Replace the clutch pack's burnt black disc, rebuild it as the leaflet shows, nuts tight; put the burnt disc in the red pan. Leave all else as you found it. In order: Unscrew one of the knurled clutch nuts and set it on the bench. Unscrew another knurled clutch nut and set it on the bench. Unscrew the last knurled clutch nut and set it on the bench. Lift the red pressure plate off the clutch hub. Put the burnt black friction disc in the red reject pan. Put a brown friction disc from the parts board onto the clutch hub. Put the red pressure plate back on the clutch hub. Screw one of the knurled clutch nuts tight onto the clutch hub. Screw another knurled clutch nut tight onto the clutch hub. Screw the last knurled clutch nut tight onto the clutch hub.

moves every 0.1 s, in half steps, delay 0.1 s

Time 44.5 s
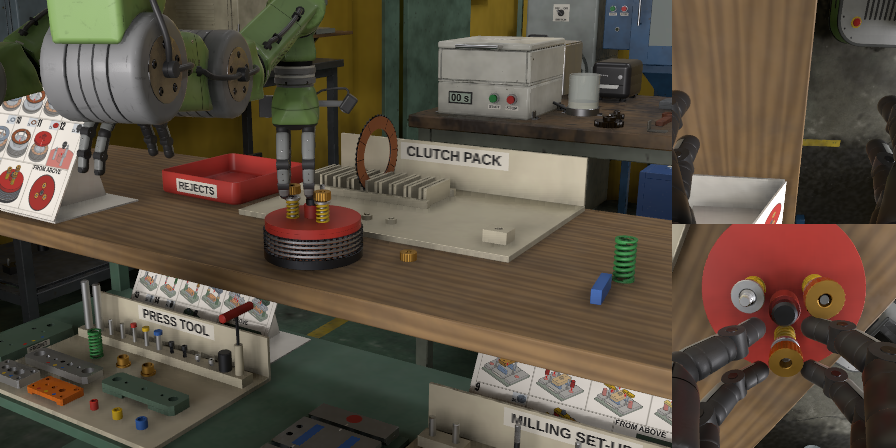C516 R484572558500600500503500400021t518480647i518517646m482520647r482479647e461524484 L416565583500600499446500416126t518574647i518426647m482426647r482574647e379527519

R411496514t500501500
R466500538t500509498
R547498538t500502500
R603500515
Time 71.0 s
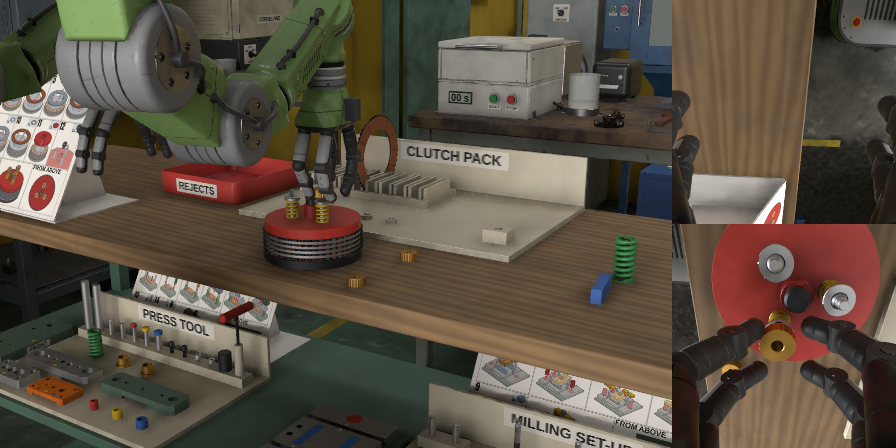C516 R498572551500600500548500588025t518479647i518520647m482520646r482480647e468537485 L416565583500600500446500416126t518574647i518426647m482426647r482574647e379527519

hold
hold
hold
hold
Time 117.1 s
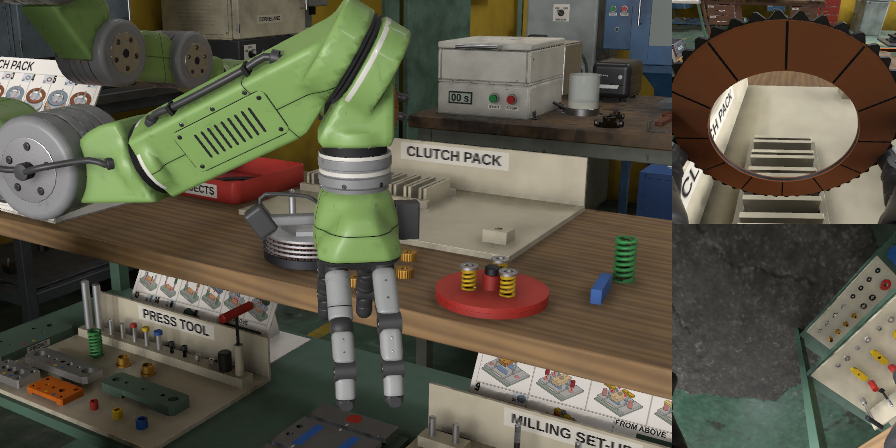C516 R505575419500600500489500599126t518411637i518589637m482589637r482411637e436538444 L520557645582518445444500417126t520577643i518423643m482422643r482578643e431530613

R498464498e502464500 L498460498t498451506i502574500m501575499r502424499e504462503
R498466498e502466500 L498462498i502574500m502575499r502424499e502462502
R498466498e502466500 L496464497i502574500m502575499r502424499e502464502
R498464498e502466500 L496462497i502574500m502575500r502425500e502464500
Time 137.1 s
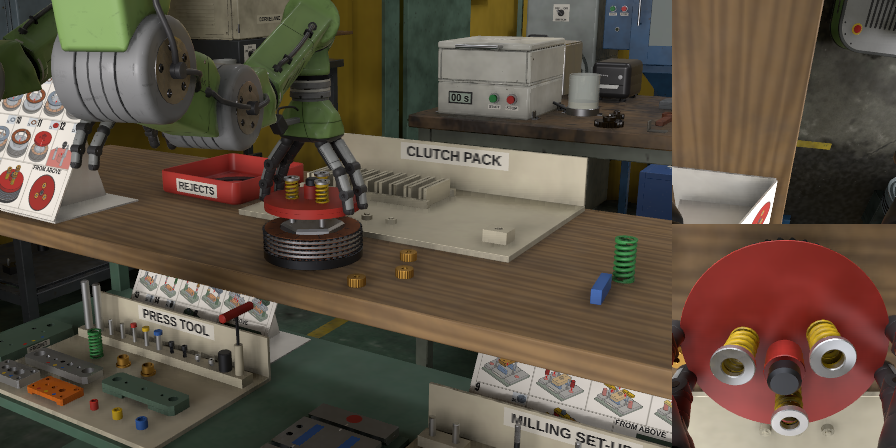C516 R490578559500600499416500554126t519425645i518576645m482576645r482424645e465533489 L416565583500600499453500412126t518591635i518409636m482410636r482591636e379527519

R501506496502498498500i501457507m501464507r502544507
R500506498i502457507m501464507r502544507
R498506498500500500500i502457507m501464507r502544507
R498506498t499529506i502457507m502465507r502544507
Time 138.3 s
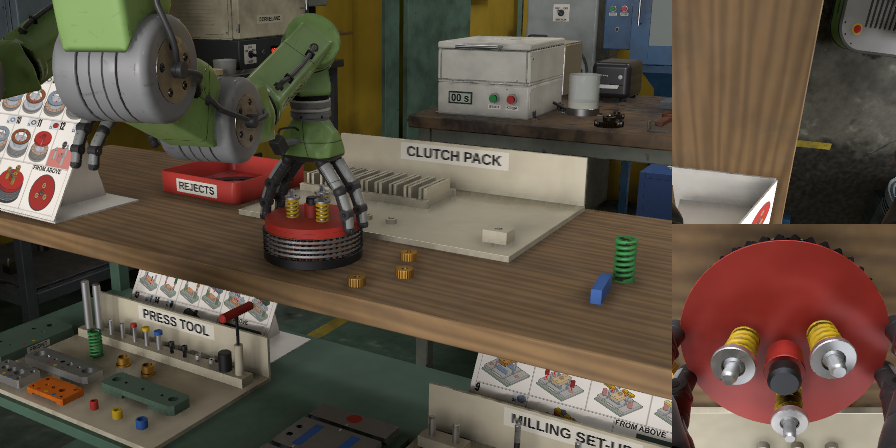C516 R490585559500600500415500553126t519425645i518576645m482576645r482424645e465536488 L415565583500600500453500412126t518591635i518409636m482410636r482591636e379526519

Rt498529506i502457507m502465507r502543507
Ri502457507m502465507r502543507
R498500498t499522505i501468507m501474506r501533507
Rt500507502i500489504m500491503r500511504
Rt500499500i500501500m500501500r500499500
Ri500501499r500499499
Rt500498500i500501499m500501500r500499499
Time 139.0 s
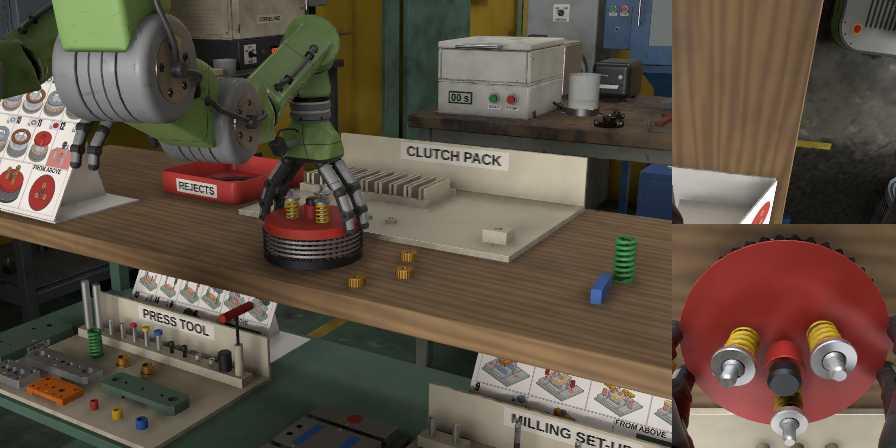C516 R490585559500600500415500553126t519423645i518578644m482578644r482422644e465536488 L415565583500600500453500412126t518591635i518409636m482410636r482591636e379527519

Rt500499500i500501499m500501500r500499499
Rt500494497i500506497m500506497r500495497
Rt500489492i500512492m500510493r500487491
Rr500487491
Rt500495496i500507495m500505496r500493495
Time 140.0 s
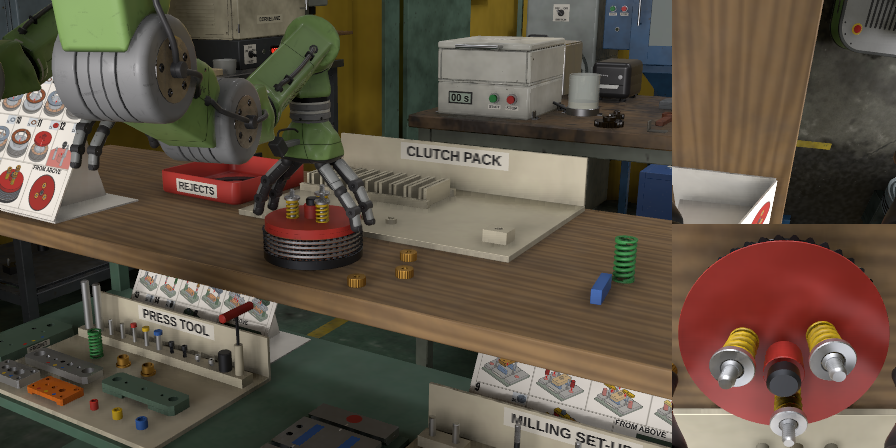C516 R490585559500600500415500553126t519412638i518588637m482588638r482412637e465536488 L415565583500600500453500412126t518591635i518409636m482410636r482591636e379527519

hold
hold
R498488498e501490504
R498476498
R500464498
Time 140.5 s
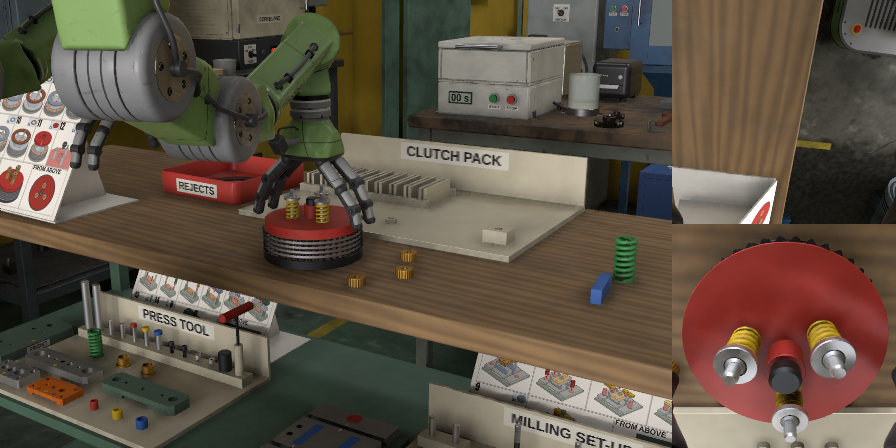C516 R490582559500600500415500553126t519412638i518588637m482588638r482412637e465534488 L415565583500600499453500412126t518591635i518409636m482410636r482591636e379526519

R500458498
R500436498
R498424498
R498426498
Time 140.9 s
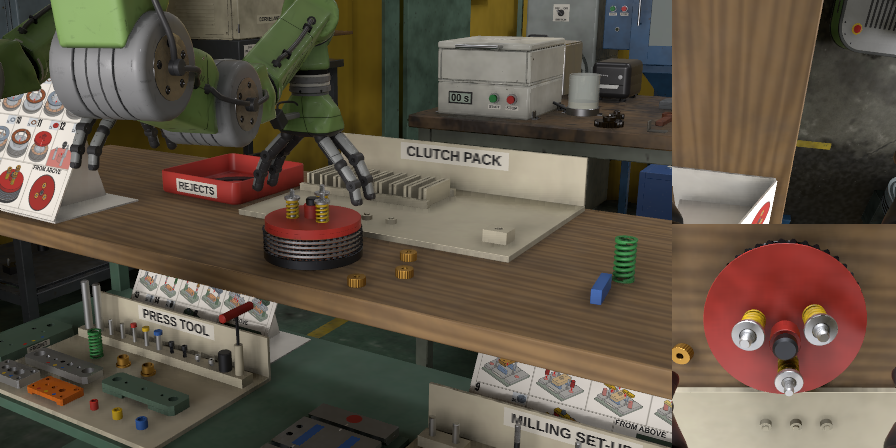C516 R490571559500600500415500553126t519412638i518588638m482588638r482412637e465529489 L415565583500600499453500412126t518591635i518409636m482410636r482591636e379526519

R498442498
R500468498
R500488498
hold
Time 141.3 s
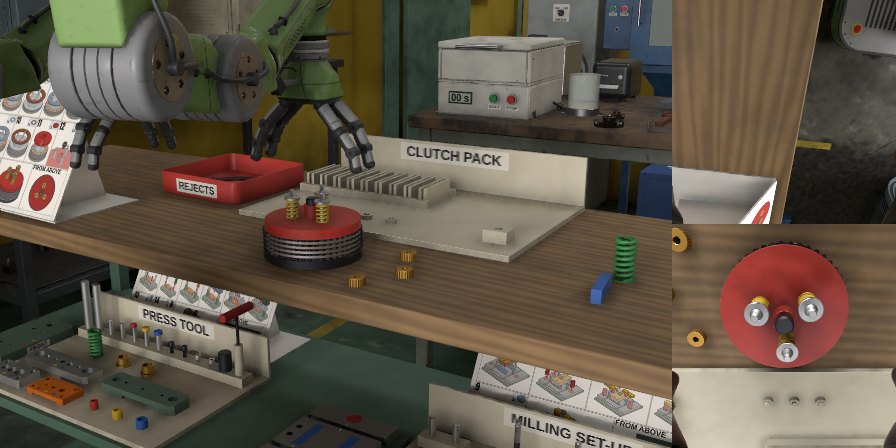C516 R490563559500600500415500553126t519412638i518588638m482588638r482412637e466524490 L415565583500600500453500412126t518591635i518409636m482410636r482591636e379526519

hold
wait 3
Re499490496
hold
hold
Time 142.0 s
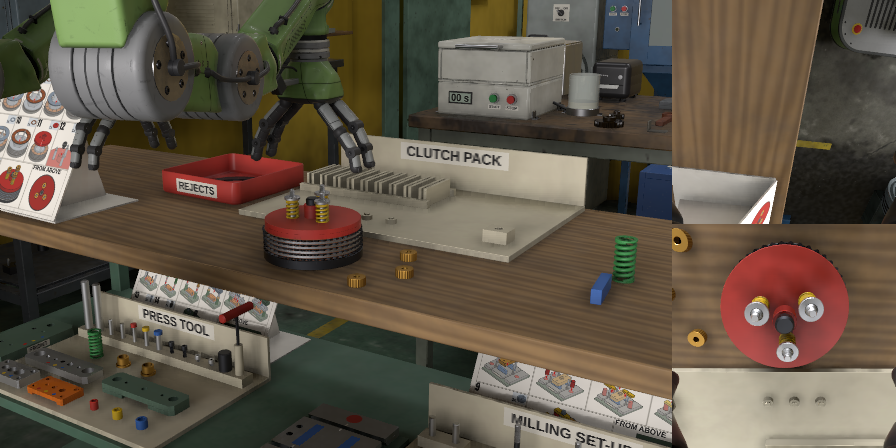C516 R490563559500600500415500553126t519412638i518588638m482588638r482412637e466523490 L415565583500600500453500412126t518591635i518409636m482410636r482591636e379526519

hold
Rt500502503i500494506m500493506r500506506
Rt500514509i500479509m500479509r500521509
Rt500513507i500475510m500475510r500525510
Rt500520509i500475509m500475509r500525509
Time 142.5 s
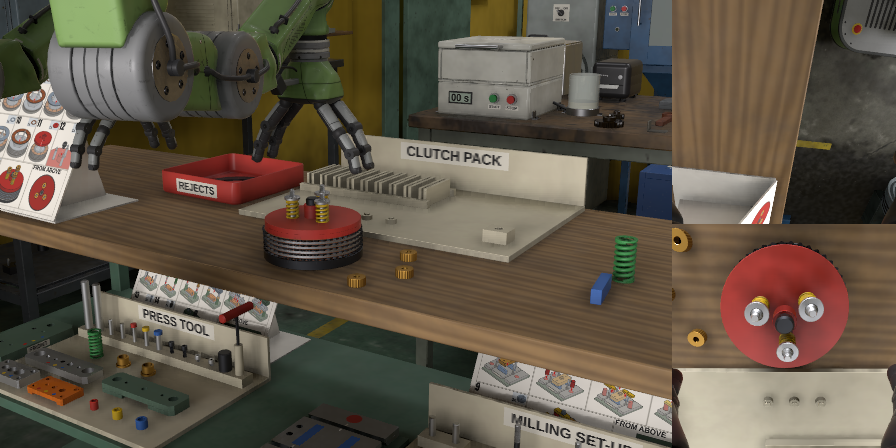C516 R490563559500600500415500553126t519419643i518577644m482577644r482423644e466523490 L415565583500600500453500412126t518591635i518409636m482410636r482591636e379526519

Rt500518506i500474505m500474505r500526505
Rt500517505i500477503m500477503r500523503
Rt500512503m500483501
Rt500512501i500487499m500487499r500512499
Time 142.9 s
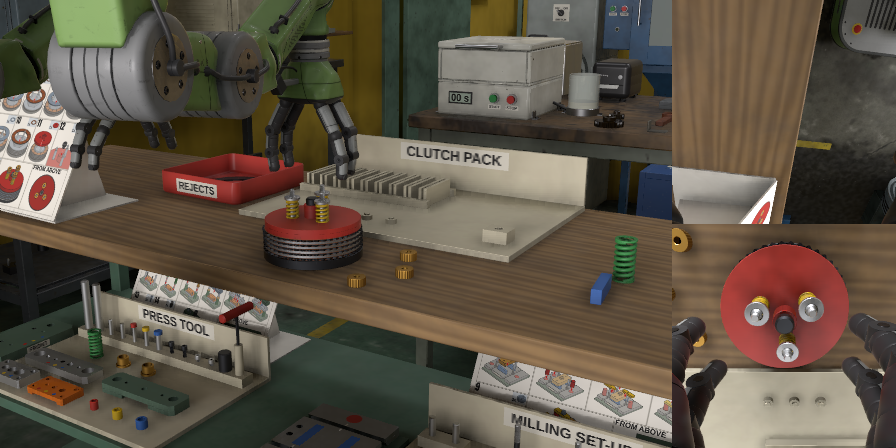C516 R490563559500600500415500553091t519440651i518547651m482547651r482453651e466523490 L415565583500600500453500412126t518591635i518409636m482410636r482591636e379526519

Rt500512500i500490498m500490498r500510498
Rt500513499i500491498m500492498r500509498
Rt500514497i500492497m500493497r500508497
Rt500516496
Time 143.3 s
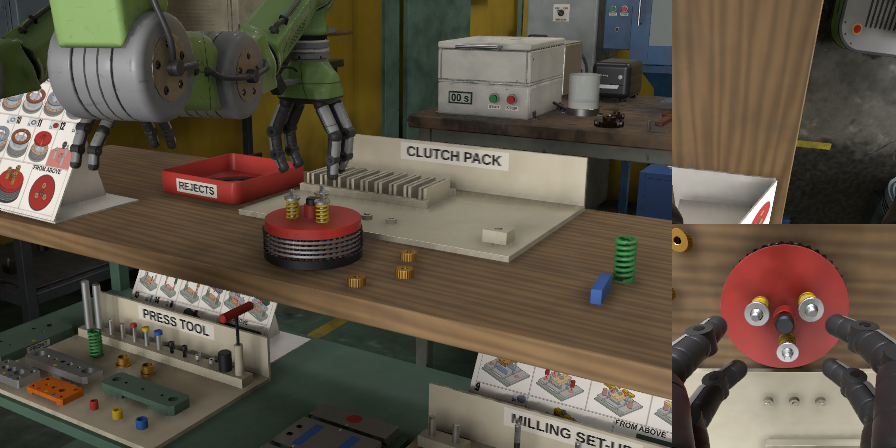C516 R490563559500600500415500553064t519455651i518536649m482535649r482465649e466523490 L415565583500600500453500412126t518591635i518409636m482410636r482591636e379526519

R503500495500502500500t500493496i500494498m500494498r500506498
R522500482500514500500t500493497i500494499m500494499r500506499
R546502467500526500500t500497499
R569502451500540500500t500510499i500497500r500503500
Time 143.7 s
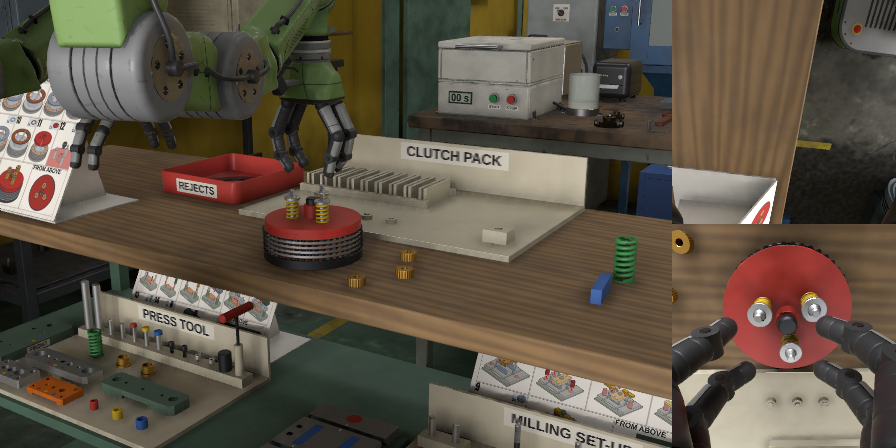C516 R493563557500600500419500559057t519456647i518528647m482529647r482472647e467524488 L415565583500600499453500412126t518591635i518409636m482410636r482591636e379526519

R586504440500550500500t500512500
R595504436500554500500t500512500
R595508436500556500500t500504499i500493498m500492498r500507498
R593518438500554498500t500517495i500473490m500473490r500527490
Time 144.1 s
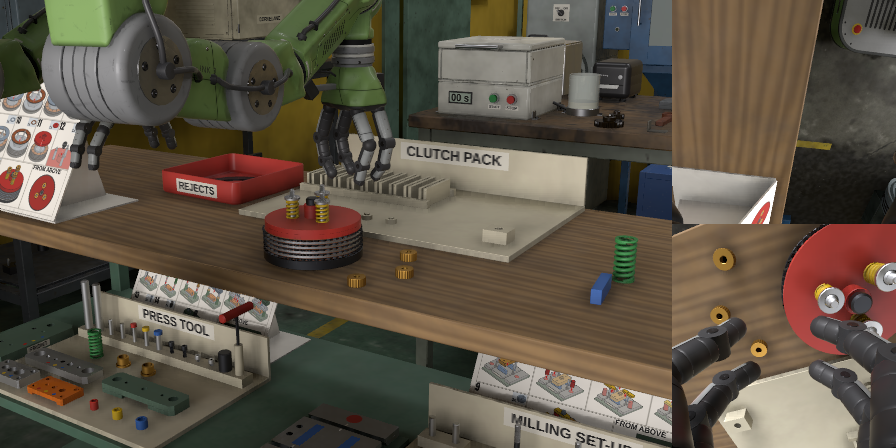C516 R511564545500600500444500583041t519470647i518526647m482527646r482474647e474527482 L415565583500600500453500412126t518591635i518409636m482410636r482591636e379526519

R583532444500550498500t500503500i500501500m500501500r500499500
R562560458500536498500t500513497i500488496m500488496r500512496
R536584473500522500500t500495503i500516505m500516505r500484505
R515588487498510500500
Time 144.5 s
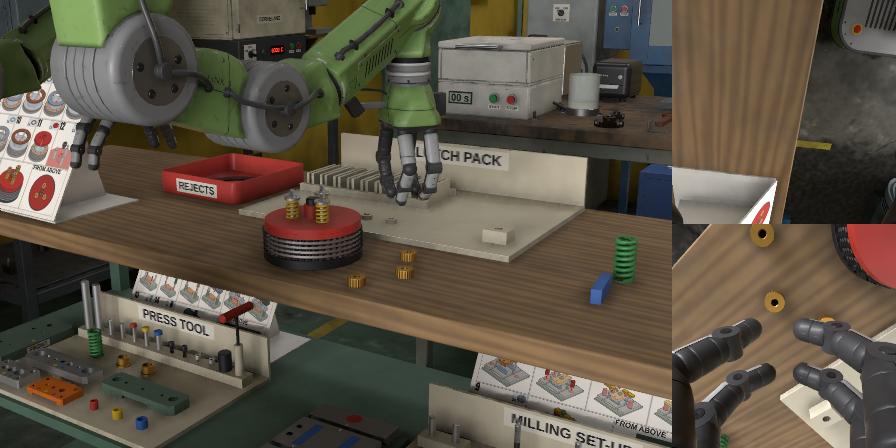C516 R526574535500600500472499596019t519480644i518514643m482514643r482486643e479535478 L416565583500600500453500412126t518591635i518409636m482410636r482591636e379526519

R503570496i500512503
R498538500
R496514499
R496500499502500498500
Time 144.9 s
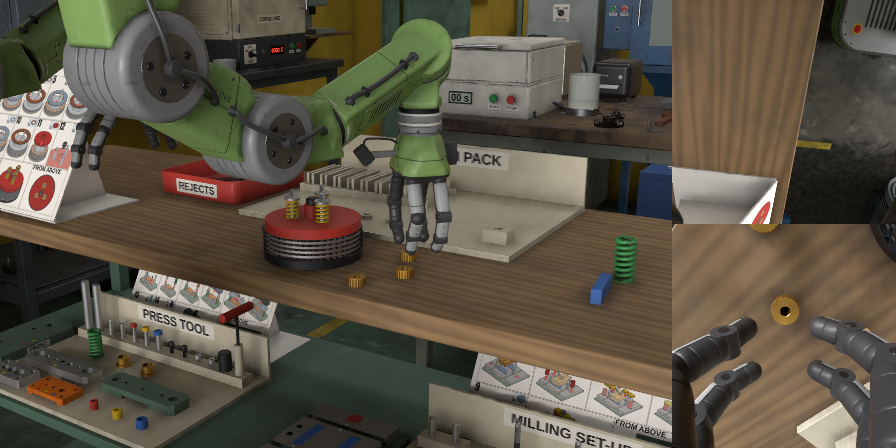C516 R528586535500600500475500597036t519474647i518526646m482526646r482474647e478539478 L416565583500600500453500412126t518591635i518409636m482410636r482591636e379526519

hold
hold
hold
hold
hold
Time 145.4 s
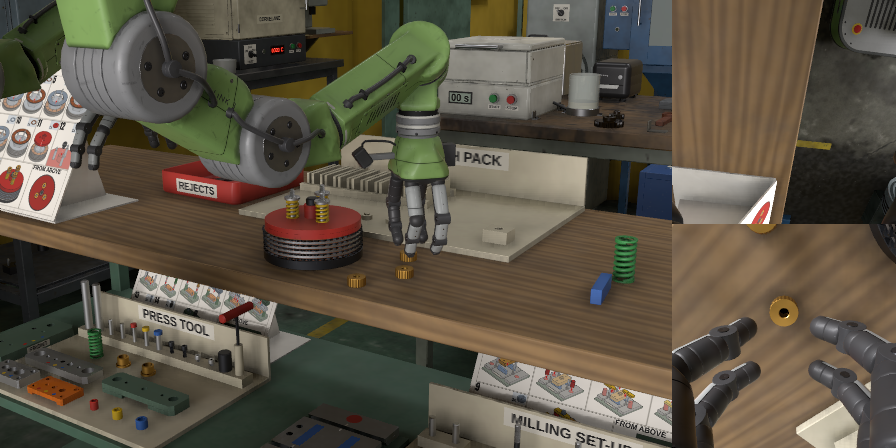C516 R528586535500600500475500597036t519474647i518526646m482527647r482473647e478540477 L416565583500600500453500412126t518591635i518409636m482410636r482591636e379526519

R498498500
hold
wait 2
R498520498
R500540498
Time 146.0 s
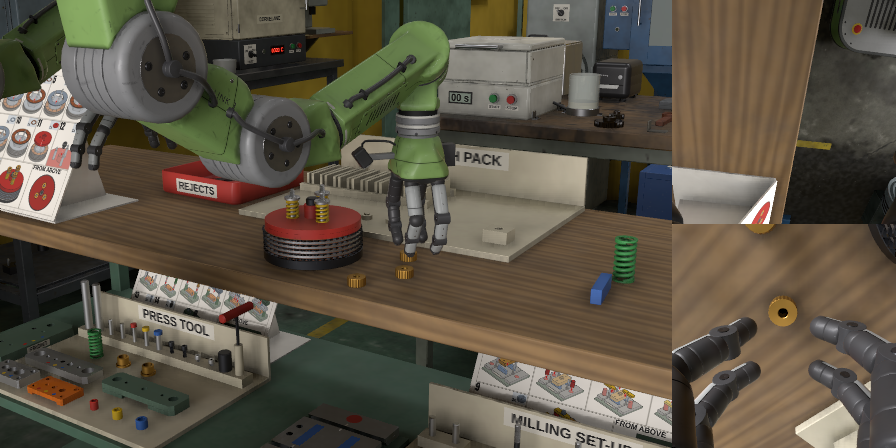C516 R528588535500600500475500597036t519474647i518526646m482527647r482473647e478540477 L415565583500600500453500412126t518591635i518409636m482410636r482591636e379526519

R500546498
R500536498
R498522498
hold
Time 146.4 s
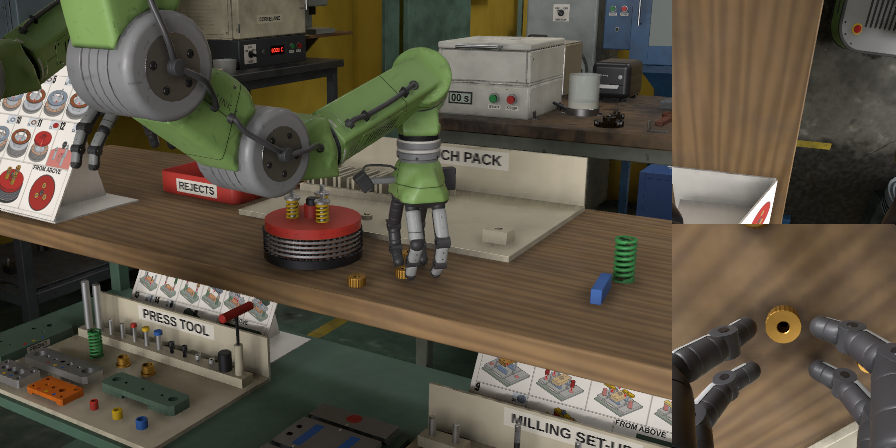C516 R528596535500600500475500597036t519474647i518526646m482527647r482473647e477543477 L416565583500600500453500412126t518591635i518409636m482410636r482591636e379526519

hold
hold
hold
R498500498t500506500i500495500m500495500r500506500
Rt500512500i500489500m500489500r500511500
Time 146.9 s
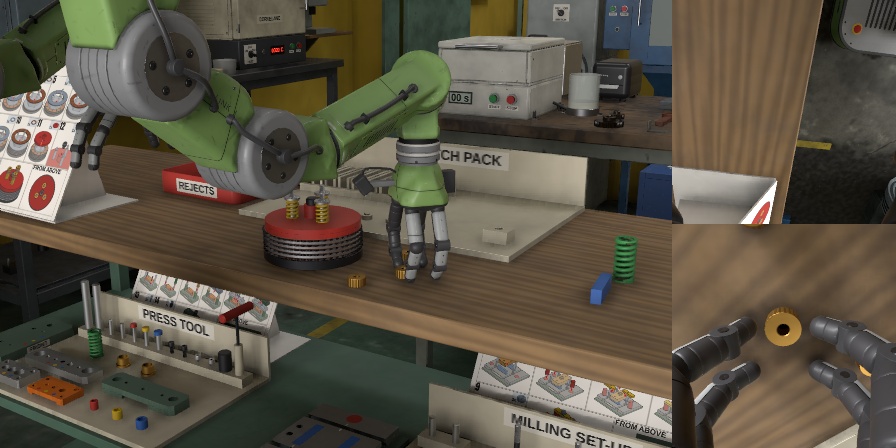C516 R528596535500600500475500597035t519475647i518526646m482526647r482474647e477543477 L416565583500600500453500412126t518591635i518409636m482410636r482591636e379526519

Rt500513500i500489500m500488500r500512500
Rt500506500i500490500m500489500r500511500
R498502500t500500499i500501500m500495500r500505500
Rt500505498i500495498m500498499r500502499
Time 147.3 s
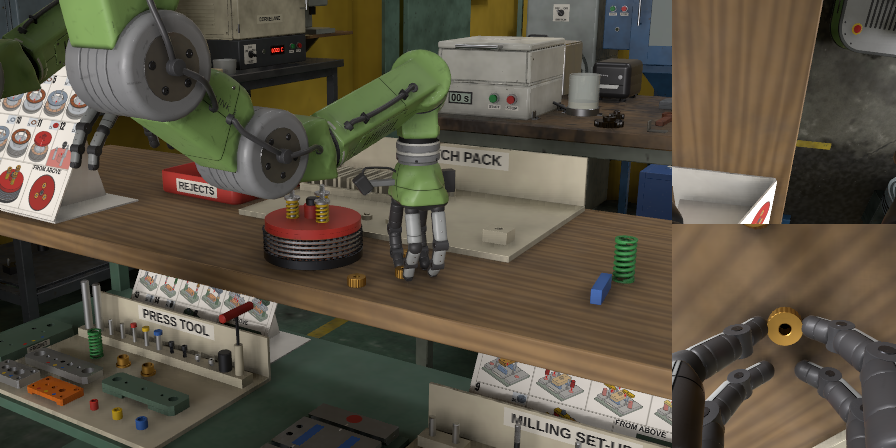C516 R528595535500600500475500597022t519482648i518519648m482514647r482486647e477543477 L415565583500600500453500412126t518591635i518409636m482410636r482591636e379526519

Rt500509497i500491497m500495497r500505497
Rt500513496i500486495m500490495r500510495
Rt500513496i500484495m500490496r500510496
hold
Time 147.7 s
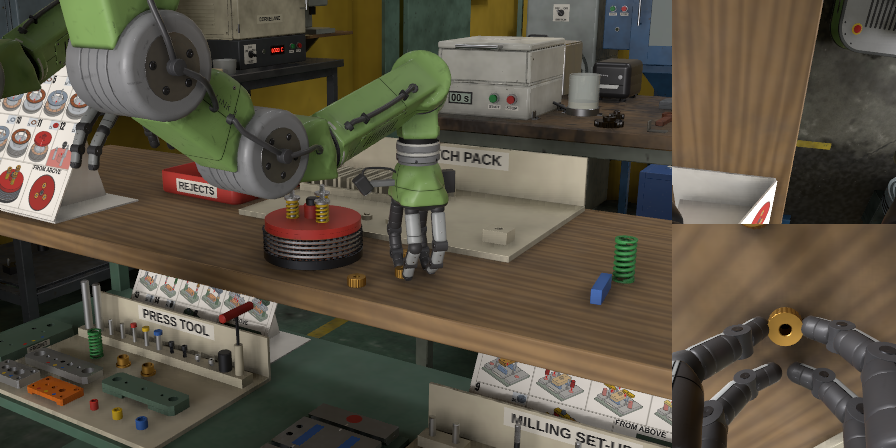C516 R528596535500600500475500597020t519484647i518520647m482507643r482493643e477543477 L415565583500600500453500412126t518591635i518409636m482410636r482591636e379526519

hold
Rm500497499
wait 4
R498496498
R498488498
R498468498
R498444500
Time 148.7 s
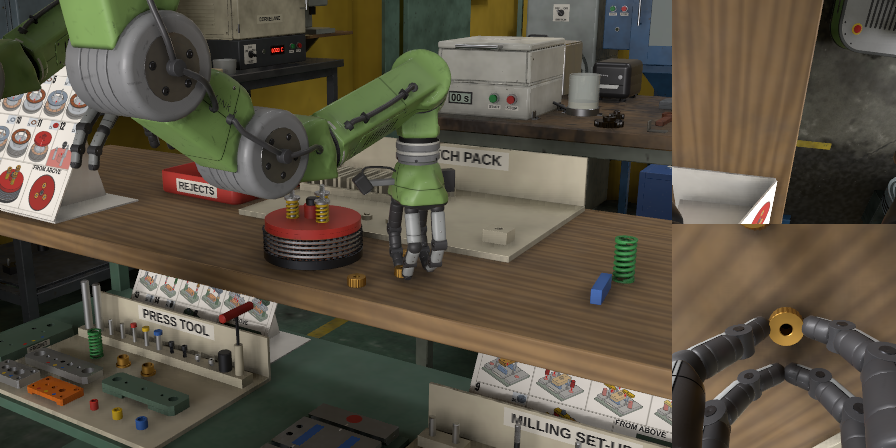C516 R528594535500600500475500597020t519484647i518520647m482507643r482494643e477542477 L416565583500600500453500412126t518591635i518409636m482410636r482591636e379526519

R498420500
R498402500
R491396502500506500500
R479398512498516500500
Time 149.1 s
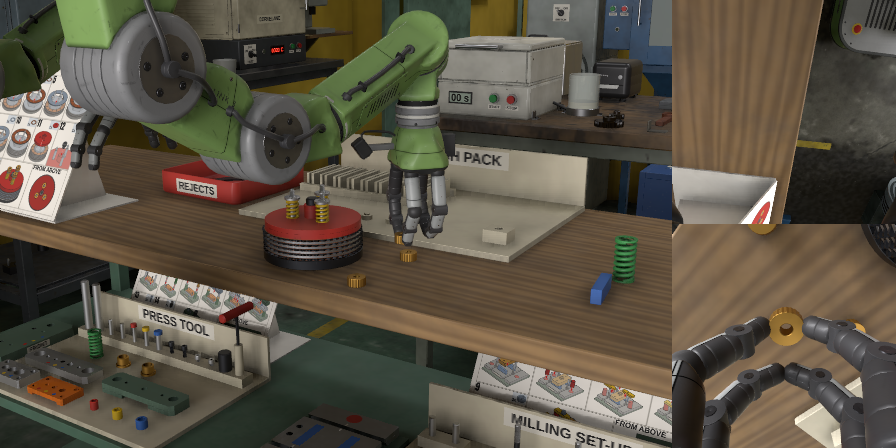C516 R527578535501600501475499597020t519484647i518520647m482507643r482494643e478535478 L415565583500600500453500412126t518591635i518409636m482410636r482591636e379526519

R454418523498534502500
R429446538500552502500
R411474547500566500500
R404490549500570500500
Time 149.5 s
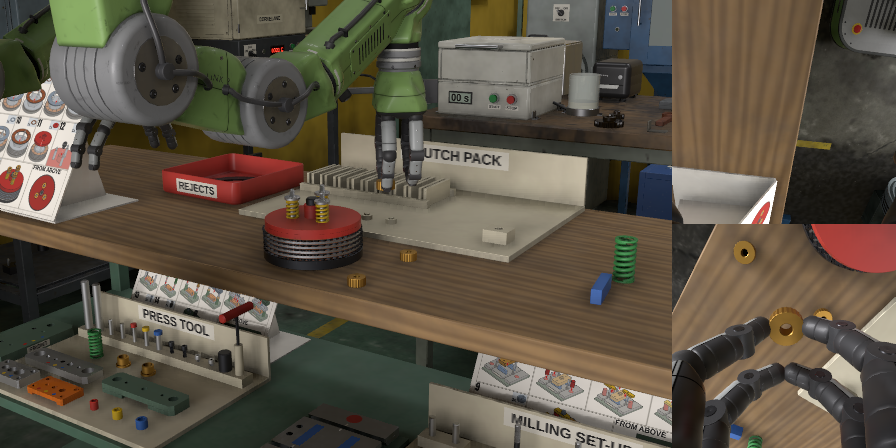C516 R517563541501600501503499600020t519484647i518520647m482507643r482494643e474529482 L416565583500600500453500412126t518591635i518409636m482410636r482591636e379526519

R413496543500564502500
R429498536500554502500
R452500523500536502500
R478500508502518500500
